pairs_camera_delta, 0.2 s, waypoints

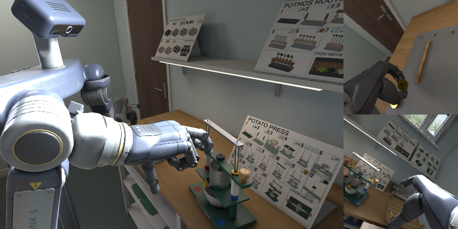R 15 97 394, 40 72 57, 79 -58 19, 96, tips 15 -12 123, 24 105 124, 7 106 126, -10 40 66, -21 39 60. L -270 70 1520, 6 93 37, -14 38 -92, 24, tips 15 -28 124, 24 -67 125, 6 -66 125, -10 -43 56, -22 -42 51. Base. Camera 675, -6 -93 -37

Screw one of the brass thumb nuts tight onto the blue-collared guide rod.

R: position x=+0 y=+0 z=+0 rotation rx=+0.1 ry=+0.0 rz=+0.0 grip=-1 thumb thumb_x=+0 thumb_y=+0 thumb_z=+0 index index_x=+0 index_y=+0 index_z=+0 middle middle_x=+0 middle_y=+0 middle_z=+0 ring ring_x=+0 ring_y=+0 ring_z=-1 little little_x=+0 little_y=+0 little_z=+0 | L: position x=+37 y=-4 z=-31 rotation rx=+0.1 ry=+1.6 rz=+0.7 grip=-15 thumb thumb_x=+1 thumb_y=-9 thumb_z=-2 index index_x=-1 index_y=+5 index_z=-2 middle middle_x=+0 middle_y=+3 middle_z=-2 ring ring_x=+0 ring_y=+0 ring_z=+0 little little_x=+1 little_y=+0 little_z=+1 | base forward=+0 left=+0 turn_left=+0.0
